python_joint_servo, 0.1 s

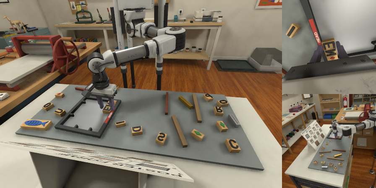R joints -47 90 95 108 92 84 124, 718 -58 49, 0 -1 -100, -8 -100 1, 45. Torso joints 650. Base. Camera 1160 203 469, -79 -16 -59, -17 98 -4
arm.servo_j([-0.820, 1.567, 1.666, 1.876, 1.599, 1.471, 2.164])
arm.gripper.move(0.045)
torso.move(0.650)
base.move(0.000, 0.000, 0.000)

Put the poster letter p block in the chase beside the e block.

arm.servo_j([-0.844, 1.589, 1.626, 1.891, 1.563, 1.507, 2.141])
torso.move(0.654)
